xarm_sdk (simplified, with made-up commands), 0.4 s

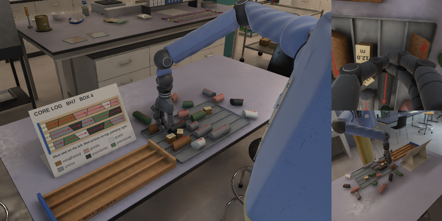R 683 -378 60, 0 -1 -100, 94 -35 0, 0, tips 0 -6 175, 15 9 177, -15 8 177. Base. Camera 101 650 857, 42 -75 -51, -87 -49 0
arm.set_servo_cartesian([682.9, -377.9, 59.7, 179.9, 0.5, 69.4])
arm.set_gripper_position(0)
arm.move_thumb(0.0, -5.9, 175.2)
arm.move_index(15.2, 8.5, 177.2)
arm.move_middle(-15.2, 7.9, 177.5)
base.move(0.0, 0.0, 0.0)

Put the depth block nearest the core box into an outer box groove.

arm.set_servo_cartesian([677.7, -375.2, 89.5, 180.0, 0.5, 69.2])
arm.set_gripper_position(89)
arm.move_thumb(0.0, -22.9, 176.3)
arm.move_index(15.2, 24.4, 178.4)
arm.move_middle(-15.2, 22.6, 178.6)
